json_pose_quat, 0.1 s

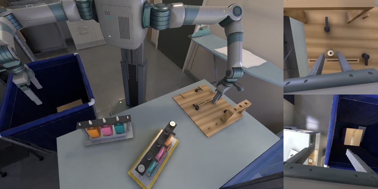R 565 -339 230, 0 0 -100, -70 -71 0, 128. L 99 737 49, 0 0 -100, 80 -60 0, 49. Base. Camera 865 381 789, -64 -20 -74, -30 95 1
{"right": {"position": [0.565, -0.339, 0.230], "rotation": [0.001, 0.925, -0.381, 0.000], "gripper": 0.128}, "left": {"position": [0.099, 0.737, 0.049], "rotation": [0.001, -0.895, -0.446, 0.000], "gripper": 0.049}, "base": [0.000, 0.000, 0.000]}

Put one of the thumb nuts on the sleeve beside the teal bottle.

{"left": {"position": [0.100, 0.737, 0.046]}}
